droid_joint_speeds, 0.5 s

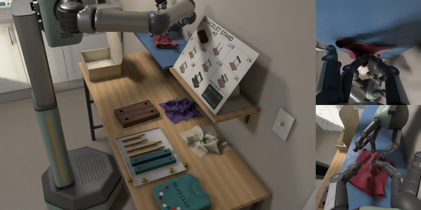R joints 88 28 -90 70 -56 41 132, 620 4 416, -15 77 -62, 98 21 1, 30, tips 0 -25 145, 23 103 129, 0 23 146, -23 101 131. L joints 91 28 -105 61 -50 53 -53, 645 64 374, -16 -75 -64, 98 -21 0, 0, tips 0 10 146, 23 -84 143, 0 -5 148, -23 -78 145. Torso joints 934. Base. Camera -76 -1438 1113, 33 72 -61, 92 -39 3

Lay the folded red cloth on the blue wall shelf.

[0.04, 0.12, 0.07, 0.25, -0.06, -0.23, 0.18, 0.76, 0.000, 0.000, 0.000, 0.000, 0.000, 0.000, 0.000, 0.000, 0.000, 0.000, 0.000, 0.000, -0.01, 0.09, 0.15, 0.23, -0.02, -0.42, 0.28, 1.00, 0.000, 0.000, 0.000, 0.000, 0.000, 0.000, 0.000, 0.000, 0.000, 0.000, 0.000, 0.000, 0.000, 0.000, 0.000, 0.000]
